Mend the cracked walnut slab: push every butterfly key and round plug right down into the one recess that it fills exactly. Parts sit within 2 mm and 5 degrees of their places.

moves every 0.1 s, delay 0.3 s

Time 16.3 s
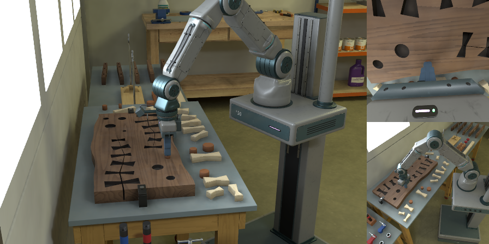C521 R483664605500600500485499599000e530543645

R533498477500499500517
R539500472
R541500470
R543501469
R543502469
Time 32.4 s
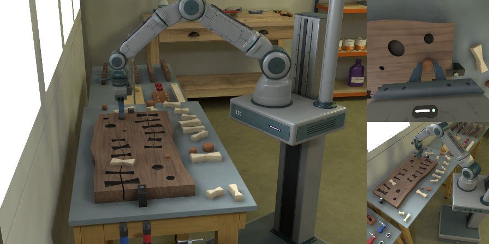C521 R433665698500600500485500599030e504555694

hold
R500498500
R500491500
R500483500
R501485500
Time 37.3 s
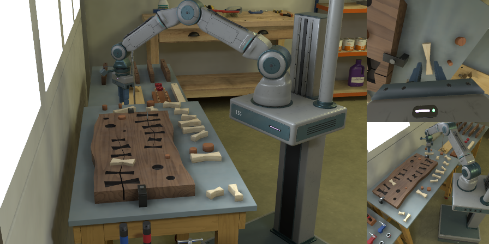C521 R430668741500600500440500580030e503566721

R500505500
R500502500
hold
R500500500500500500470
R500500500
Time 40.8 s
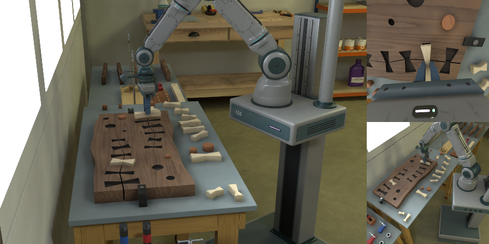C521 R459660691500600500471500596011e519537692

R501507500
R500508500500500500500
R500509500
R500509500
R501508500
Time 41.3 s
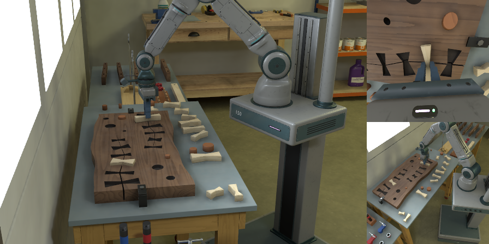C521 R459665691500600500472500596011e516539691

R501508500
R501508500
R501510500
hold
hold
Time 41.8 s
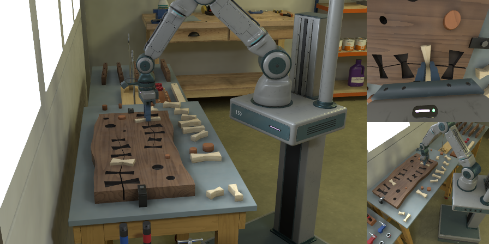C521 R459667692499600500471500596011e515541691

hold
R500505500
R500501500500500499513
R500500500
hold
hold
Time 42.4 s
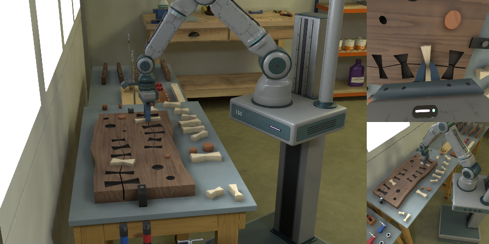C521 R459667692500600500472500596022e515541692

R500499500
R500495500
R500490500500500500503
R500486500
R500485501500500500506
R502490506500501500500
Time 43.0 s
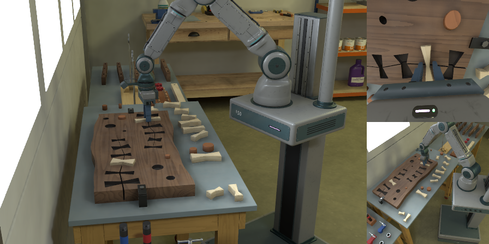C521 R459666692500600500472500596024e516540691

R505496514500503500506
R508499527500505500500
R511500540500507500500
R515500548500509500500
R516500551500510500500
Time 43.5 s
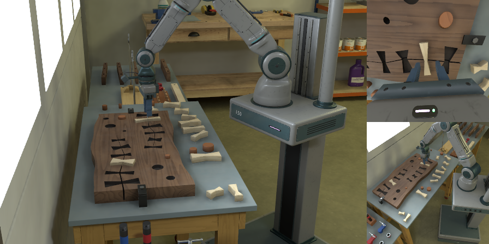C521 R461661695500600500474500597039e519537694

R516500552500510500500
R516500552500510500500e508499529
R515500552500510500500
R515500552500510500500
R516501552500510500500
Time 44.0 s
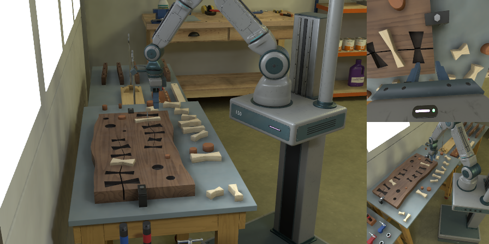C521 R468661721500600500490500600039e523535707

R516502552500510500500
R515505550500509500500
R513507545500508500500
R510507532500506500500
R506505520501504500500
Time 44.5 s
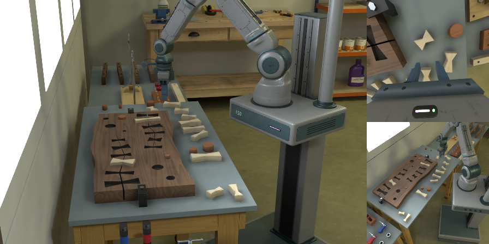C521 R476662749500600500509500600039e526537721

R503503509501502500500
hold
hold
hold
hold
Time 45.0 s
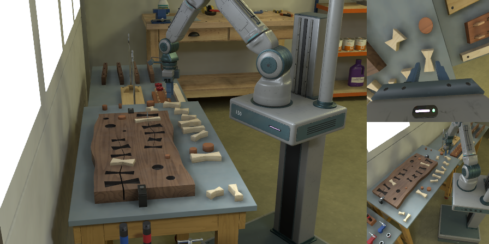C521 R480664761500600500517500599039e526540726

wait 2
R500511500
R499521500
R499523500
R499518500
R500511499
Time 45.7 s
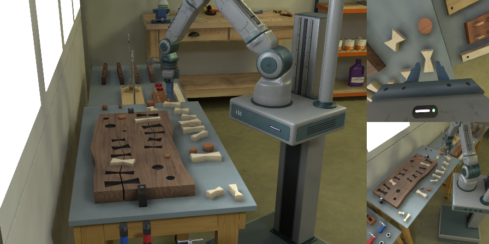C521 R480667761500600500517500599039e524542728

R500505500
R500502500
hold
hold
R500500500500501500461
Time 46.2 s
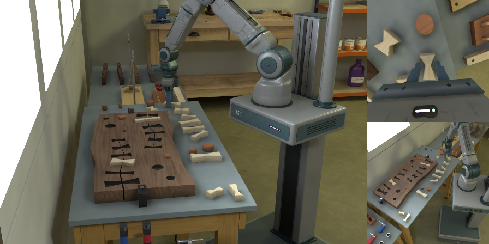C521 R480674761500600500517500599039e522545729

hold
hold
hold
R500499500
R500495500
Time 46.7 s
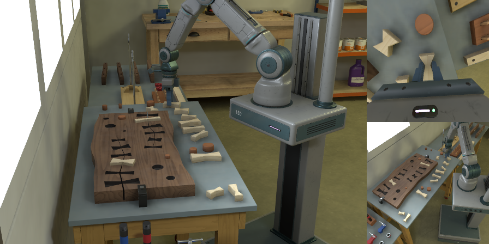C521 R480674761500600500518500598020e522546729

R500489499
R499480493500498500500
R497472485500497500500
R495469471499495499500
R492472458499493499500
R489481449500492500500
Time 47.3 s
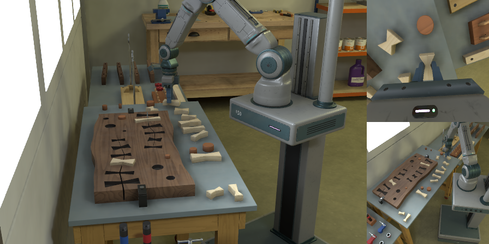C521 R479668760500600500516500599020e525540725

R489489445500491500500
R489496445500491500500
R489499445500491500500
R489500445500490500500
R489499445500490500500
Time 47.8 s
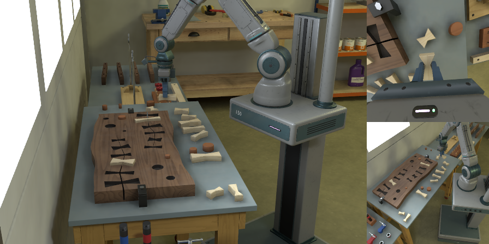C521 R475657736500600500502500600020e527533711

R489500445499491500500
R489500444499491500500
R488500444500491500500
R489501445500491500500
R489503448500491500500
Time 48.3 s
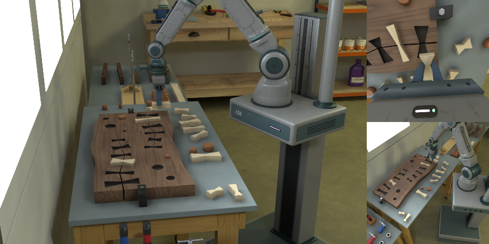C521 R469658706500600500485500599020e525532697

R491505454500492500500
R493505466500494501500
R496504478499496501500
R498502490499498500500
hold
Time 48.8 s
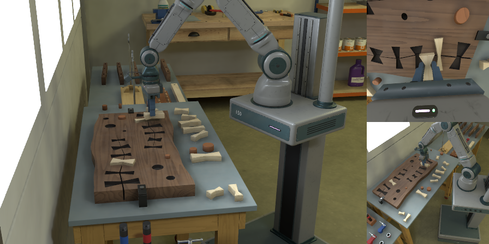C521 R464659680500600500470500595020e521535685

hold
hold
hold
hold
hold
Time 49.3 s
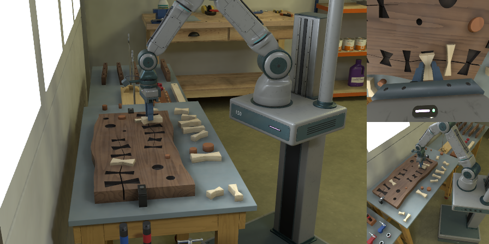C521 R463660676500600499468500595020e521536685

R500505500
R500510500
R500511500
R500509501
R500508501
R500508500
R500508500
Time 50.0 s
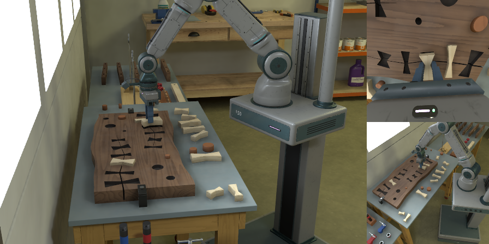C521 R463663676500600499468500595020e518538684

R500509500
R500509500
R501509500
R501509500
R501509500
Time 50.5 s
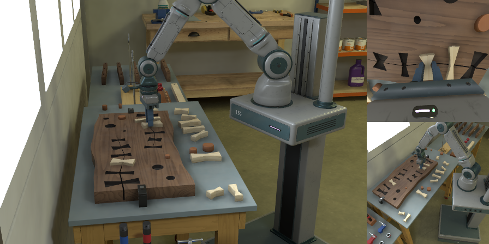C521 R463667676500600500468500595020e516540684

R501510500
hold
hold
R501505500
R500501500501500499513
R500500500
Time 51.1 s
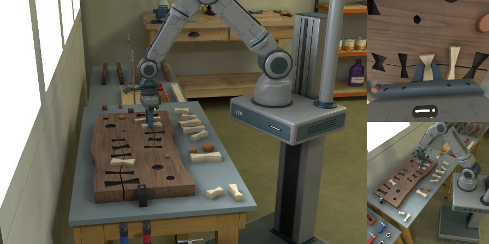C521 R463667676499600499468500595020e516540684

hold
hold
R500499501
R500495500
R500490500
R502487501499501500500
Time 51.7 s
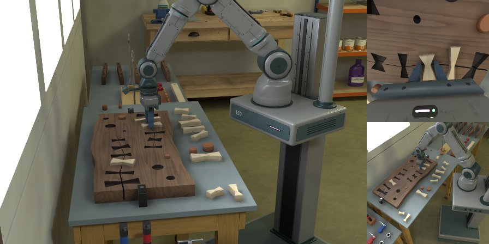C521 R463667676500600500468500595033e516540684

R504486504500502500500
R511490513500505500500
R519496521500508500500
R528499532500512500500
R534500539500514500500
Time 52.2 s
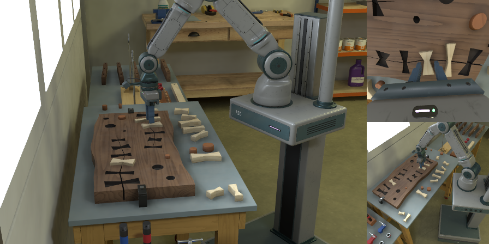C521 R465661678500600500471500596033e521536685

R538500542500515500500
R539500543500516500500
R539500543500516500500
R538502542500516500500
R536505540500515499500
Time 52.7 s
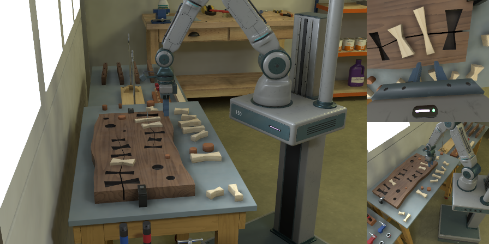C521 R482661698500600500496500600033e529529693

R532507536500513499500
R524507527500510500500
R515505517500506500500
R507503508501503500500
hold
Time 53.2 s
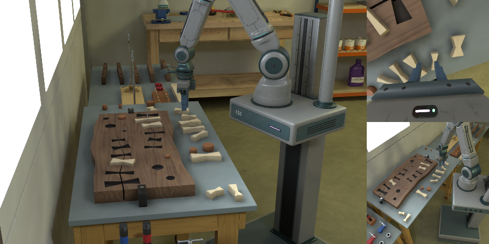C521 R499664717500600499521501598033e535526704

hold
hold
hold
hold
hold
R500511500
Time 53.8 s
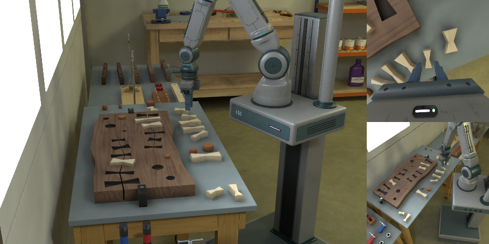C521 R501665719500600500523500597033e535526704

R500521500499499499500
R499523500
R499517500
R501510500
R500505500
R500502500
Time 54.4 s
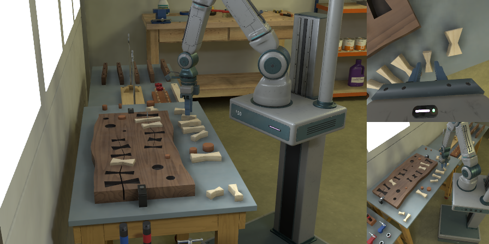C521 R501672720501600499522500597033e528532708

hold
hold
R500500500500500500467
hold
hold
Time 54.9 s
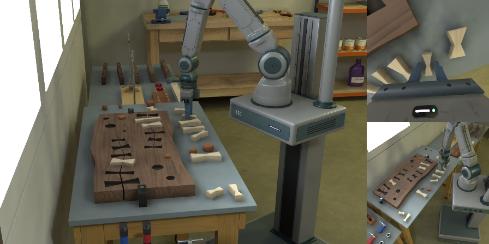C521 R501674719500600499523500597033e527533708

hold
R500499500
R500495500
R500490499
R498480494
R495472486500499500500
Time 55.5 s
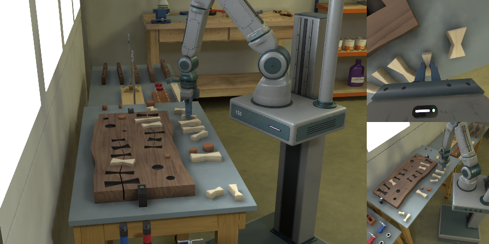C521 R501674719500600499523500597013e527532708

R490469473500498500500
R486472461500497500500
R483480452501496500500
R482489449500496500500
R482496448500496500500
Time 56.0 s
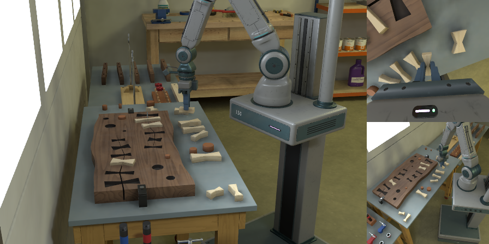C521 R497660709500600499520500598013e537524697

R482499448500496500500
R481500447500496500500
R481500447500496500500
R481500448499496500500
R482500448499496501500
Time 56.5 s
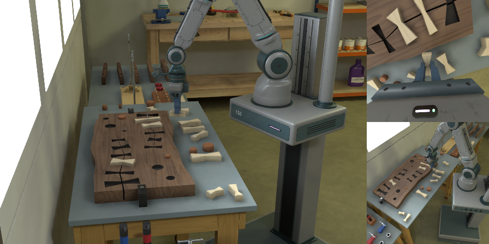C521 R488657681500600500513500599013e535525682

R482500447500496501500e491510478
R482501447500496500500
R481501448500496500500
R481501448500496500500
R483503450500496501500
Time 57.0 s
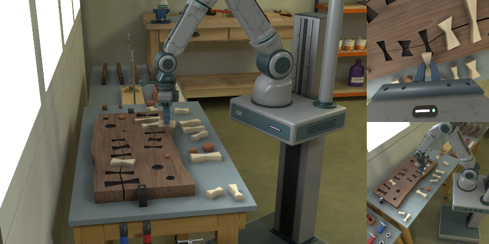C521 R478657653500600500506500600013e530530670

R484505455499497501500
R488505468499498500500
R492504480
R497502491500499500500
hold
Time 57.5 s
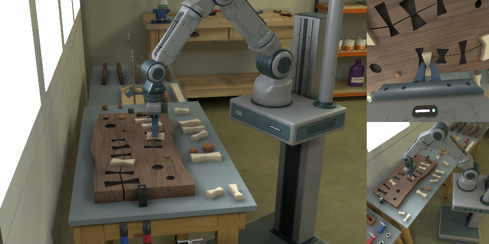C521 R470659629500600500500500600013e525539658

hold
hold
hold
hold
hold
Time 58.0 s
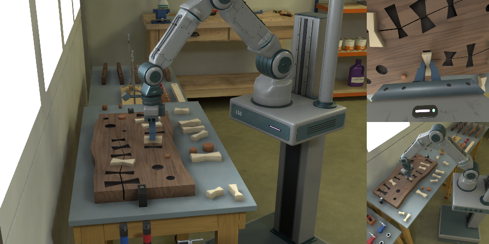C521 R469660627500600500499500600013e525540656

R500505500
R500510500
R500511500
R500509500
R500508500
R500508500
R500508500
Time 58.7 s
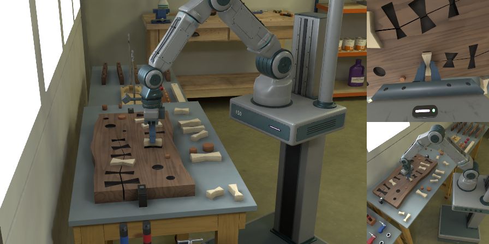C521 R469663627500600500499500600013e523542655

R500509501
R500510500
R500510500
R501509500
R501510500
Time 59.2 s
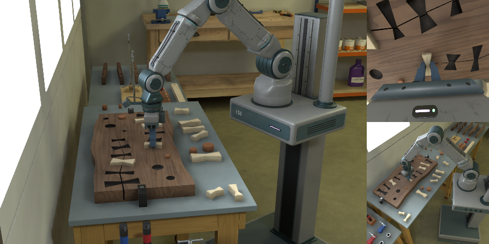C521 R469667627500600500499500600013e522544655

hold
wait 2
R500505500
R500501500500500500513
R500500500
hold
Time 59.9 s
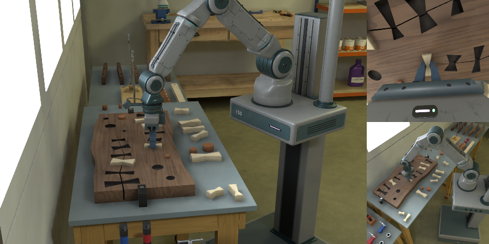C521 R469667627500600500499500600013e522544655

hold
R500499500
R500495500
R500491500500500500504
R501487501
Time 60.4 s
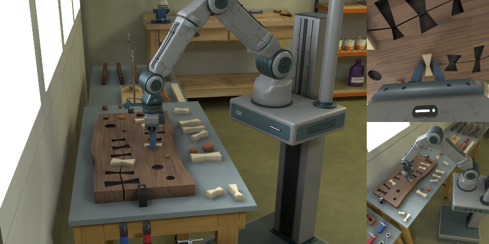C521 R469667627499600500499500600026e522544655

R504486501500500500509
R513490502500499500500
R523496504500497499507
R533499506500496499500
R540500508500495500500
